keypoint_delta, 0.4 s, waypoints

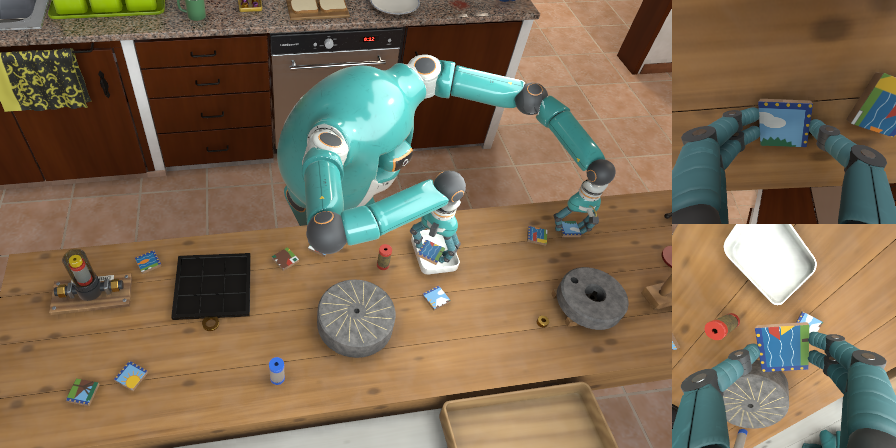R 301 1178 916, 0 100 0, 86 0 -51, 51, tips 0 -35 145, 12 34 147, -12 34 146. L 773 1321 1130, 1 100 1, -100 1 -3, 53, tips 0 36 146, 12 -34 147, -12 -34 147. Base. Camera 1338, 3 76 64, 100 -4 0

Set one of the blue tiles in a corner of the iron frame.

R500499499512501493486501508t500510498i500492499m500492499 L477454484517500496483500505t500490498i500508499m500508499 B501500500
